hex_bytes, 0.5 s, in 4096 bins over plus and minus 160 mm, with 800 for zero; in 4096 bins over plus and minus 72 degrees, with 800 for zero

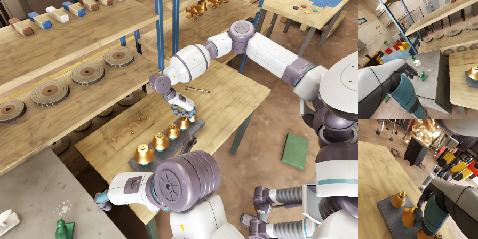R 49 863 729, 0 100 1, 97 0 -24, 0, tips 24 42 133, 27 70 136, 8 56 80. L -91 555 187, 0 100 1, 99 0 -10, 119, tips 21 14 152, 30 -130 154, 6 -130 154. Base. Camera 992, 2 77 64, 100 -3 0

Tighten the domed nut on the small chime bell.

7EE7EE8047FE804E60FFF800800800800800800800800800800800800800800800000800800800800800800800800800800800800
